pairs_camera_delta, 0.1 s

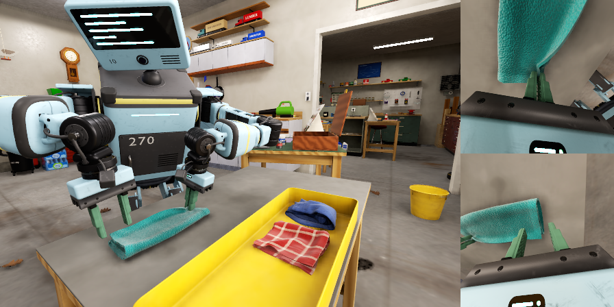R -255 158 482, 9 96 28, -61 27 -74, 45. L -125 160 680, -19 93 30, -82 -32 47, 4. Base. Camera 302, -2 -98 -18

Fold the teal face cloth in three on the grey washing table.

R: position x=+0 y=+0 z=+0 | L: position x=+1 y=+1 z=-1 rotation rx=-0.4 ry=-0.4 rz=-0.6 grip=-4 | base forward=+0 left=+0 turn_left=+0.0
